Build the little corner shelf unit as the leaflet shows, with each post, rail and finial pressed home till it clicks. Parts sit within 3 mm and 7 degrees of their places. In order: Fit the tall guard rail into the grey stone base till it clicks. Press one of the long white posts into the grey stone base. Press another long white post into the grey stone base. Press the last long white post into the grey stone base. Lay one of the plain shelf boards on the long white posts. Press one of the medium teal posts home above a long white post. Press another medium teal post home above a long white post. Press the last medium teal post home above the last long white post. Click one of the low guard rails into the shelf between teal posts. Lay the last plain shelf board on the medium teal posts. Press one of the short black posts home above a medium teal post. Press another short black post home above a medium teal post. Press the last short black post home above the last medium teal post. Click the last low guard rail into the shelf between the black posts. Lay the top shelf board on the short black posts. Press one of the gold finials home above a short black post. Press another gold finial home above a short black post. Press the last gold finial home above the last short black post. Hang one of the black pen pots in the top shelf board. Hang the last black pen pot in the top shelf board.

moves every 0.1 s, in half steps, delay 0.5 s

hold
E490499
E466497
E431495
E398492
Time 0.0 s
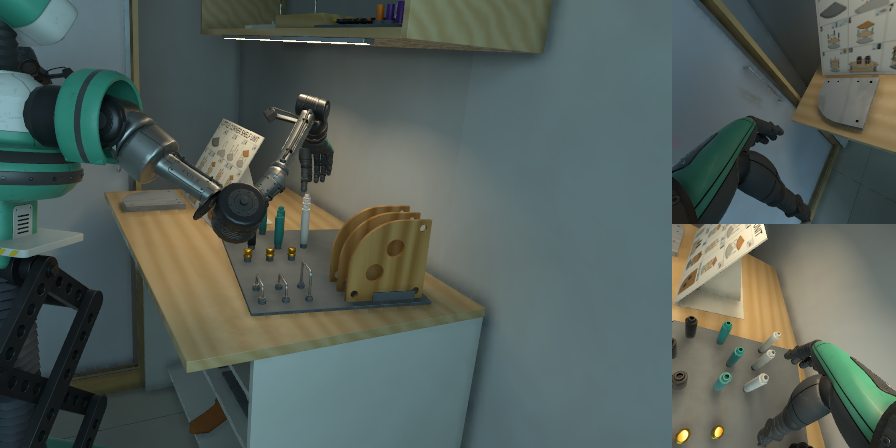C517 R488576593500600500512500599096t515488623i521606624m504606625r487607622l472604602e458574506 L313566642501600501487501401096t515512623i521394624m504394625r488393622l472396602e239555584

E375490
E369490
E381491
E410493
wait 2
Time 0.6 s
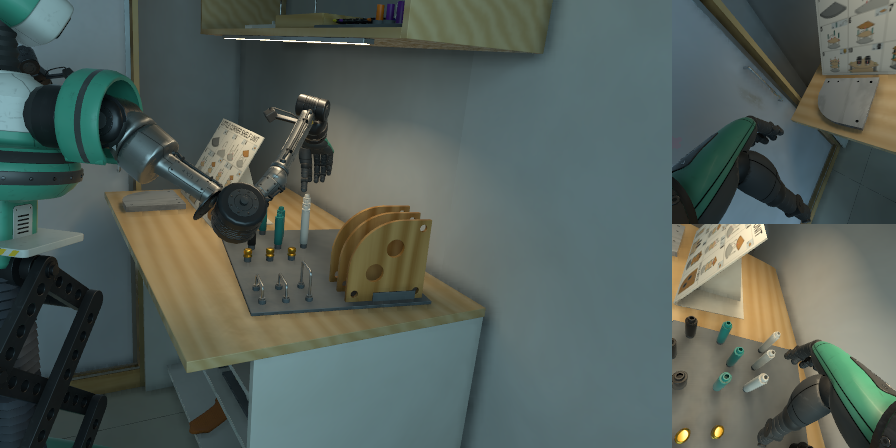C517 R488576593500600500512500599096t515488623i521606624m504606625r487607622l472604602e458574506 L313566642501600501487501401096t515512623i521394624m504394625r488393622l472396602e239555584

hold
hold
hold
hold
hold
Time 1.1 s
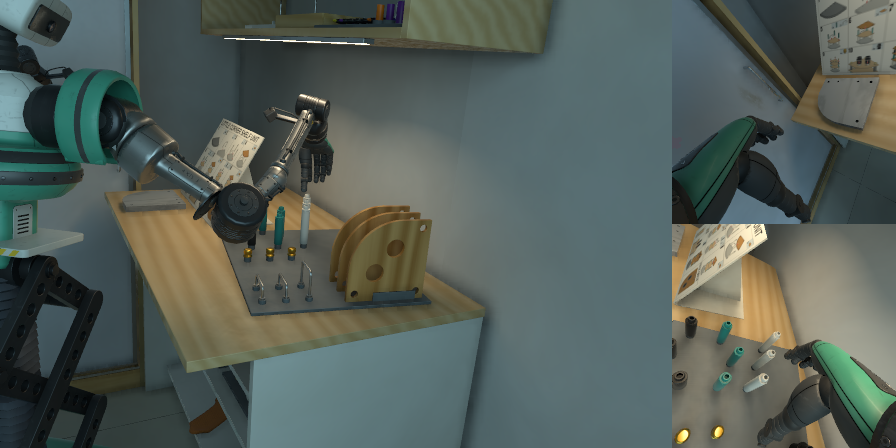C517 R488576593500600500512500599096t515488623i521606624m504606625r487607622l472604602e458574506 L313566642501600501487501401096t515512623i521394624m504394625r488393622l472396602e239555584

hold
R500502500e498496498 L500502500e498496496
Re495490493 Le497490492
Re491484491 Le495480485
Re489480489 Le496476483
Re489476489 Le494472481
Re487474487 Le494470479
Re487472487 Le494468479
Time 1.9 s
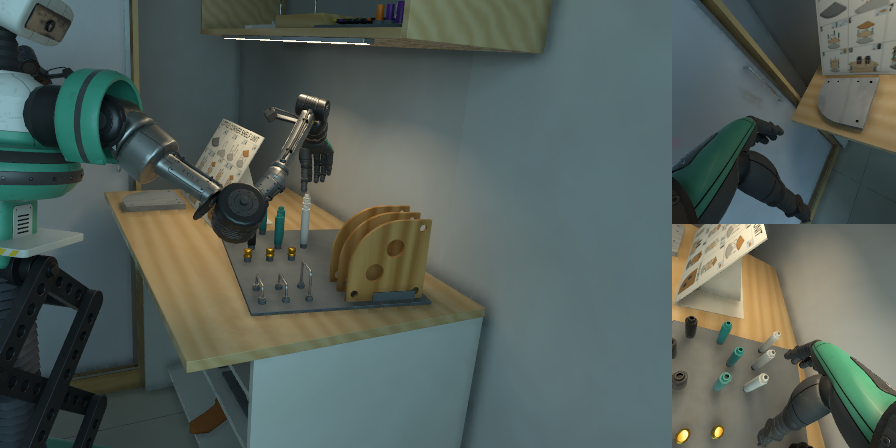C517 R488576593500600500512500599096t515488623i521606624m504606625r487607622l472604602e458574505 L313566642501600501487501401096t515512623i521394624m504394625r488393622l472396602e239554583

Re487472489 Le496470482
Re489476491 Le496474484
R500500500e491480493 L498500500e497478488
R500498500e494486495 L498500500e497484492
Re496492498 L500498500e498490496
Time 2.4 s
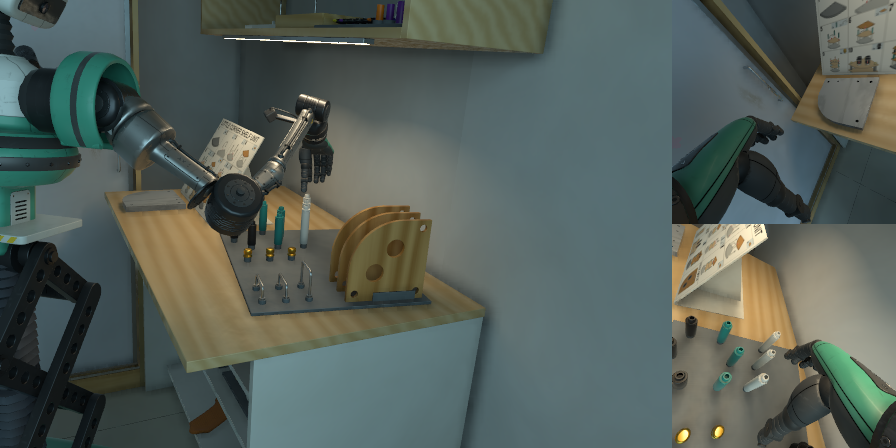C517 R488576593500600500512500599096t515488623i521606624m504606625r487607622l472604602e455567502 L313566642501600501487501401096t515512623i521394624m504394625r488393622l472396602e238547579

hold
hold
hold
hold
hold
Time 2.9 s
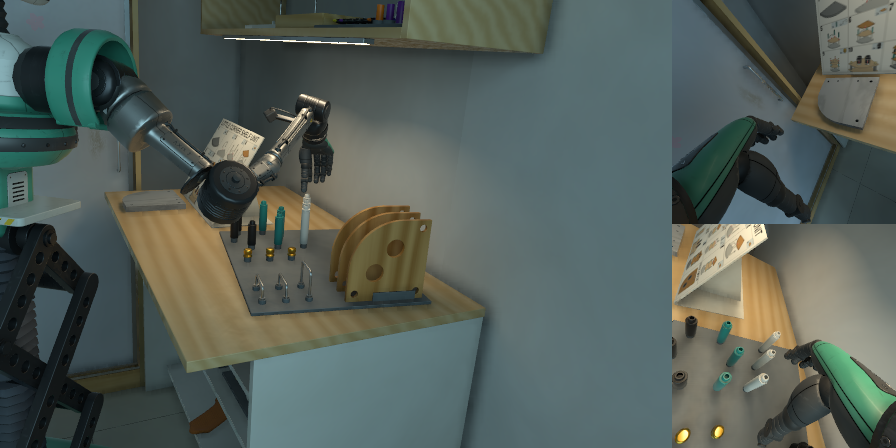C517 R488576593500600500512500599096t515488623i521606624m504606625r487607622l472604602e453563501 L312566642501600500487501401096t515512623i521394624m504394625r488393622l472396602e237542576

L502498502
L507500509504496500500e518524506
L512506519508492503500e537554508
L512516525508484503500e558580503
L504526524504476500500e569592494
L488536517500470500500e572594483
